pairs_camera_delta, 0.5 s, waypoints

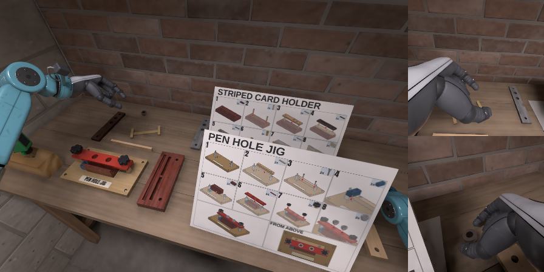R 481 136 650, -39 8 92, 84 -39 39, 25, tips 15 19 124, 15 75 125, 6 44 74. L -268 -115 583, 70 47 54, 8 70 -71, 25, tips 15 -19 124, 15 -75 125, 6 -43 74. Base. Head 0 45. Camera 1441, 0 -71 -70

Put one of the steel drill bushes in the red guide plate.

R: position x=-3 y=+0 z=+7 rotation rx=+0.0 ry=+0.1 rz=+0.0 grip=-13 thumb thumb_x=+0 thumb_y=+10 thumb_z=+0 index index_x=+0 index_y=-9 index_z=+0 middle middle_x=+0 middle_y=+0 middle_z=+0 | L: position x=+0 y=+0 z=+0 grip=+1 thumb thumb_x=+0 thumb_y=+0 thumb_z=+0 index index_x=+0 index_y=+0 index_z=+1 middle middle_x=+0 middle_y=+0 middle_z=+0
